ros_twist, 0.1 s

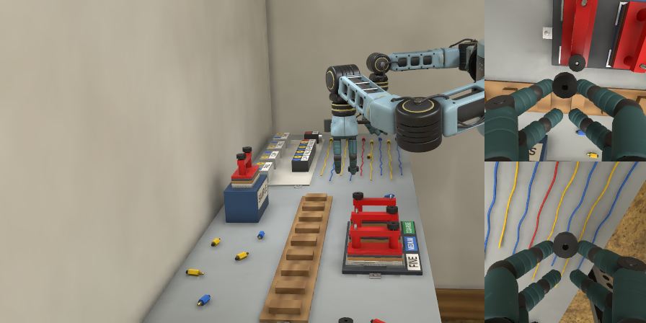R 372 -453 133, 0 0 -100, -92 -39 0, 22, tips 19 -19 131, 19 20 131, -19 13 129, -19 -13 130. L 461 133 163, 0 0 -100, -5 100 0, 21, tips 19 18 131, 19 -19 131, -19 -10 129, -19 12 129. Base. Camera 387 1789 596, 19 -95 -24, -98 -18 -6

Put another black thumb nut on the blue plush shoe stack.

right_twist: {linear: {x: -0.002, y: 0.008, z: 0.004}, angular: {x: 0.00, y: 0.00, z: 0.00}}
right_gripper: {position: 0.006}
right_thumb: {thumb_x: 0.000, thumb_y: 0.000, thumb_z: 0.000}
right_index: {index_x: 0.000, index_y: 0.000, index_z: 0.000}
right_middle: {middle_x: 0.000, middle_y: 0.000, middle_z: 0.000}
right_ring: {ring_x: 0.000, ring_y: 0.000, ring_z: 0.000}
left_twist: {linear: {x: -0.002, y: 0.008, z: 0.000}, angular: {x: 0.00, y: 0.00, z: 0.00}}
left_gripper: {position: 0.006}
left_thumb: {thumb_x: 0.000, thumb_y: 0.000, thumb_z: 0.000}
left_index: {index_x: 0.000, index_y: 0.000, index_z: 0.000}
left_middle: {middle_x: 0.000, middle_y: -0.013, middle_z: -0.001}
left_ring: {ring_x: 0.000, ring_y: 0.000, ring_z: 0.000}
cmd_vel: {linear: {x: -0.008, y: 0.243}, angular: {z: 0.00}}
